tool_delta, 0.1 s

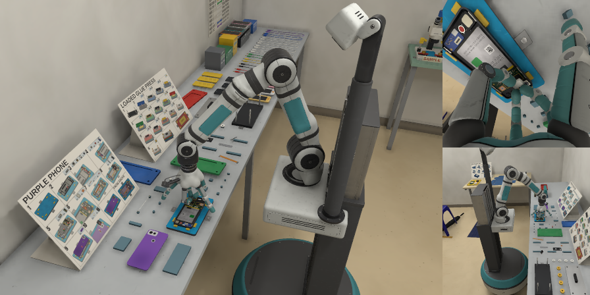R -106 1002 1099, 3 100 -1, 37 0 93, 13, tips 0 -14 132, 102 -33 138, 8 12 133, -9 12 133, -102 -33 138. Base. Camera 1033, 0 57 82, 100 -1 0

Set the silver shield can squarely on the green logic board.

R499500509500500500498t500501499i500500500m500500500r501498499l496499496 B500500500
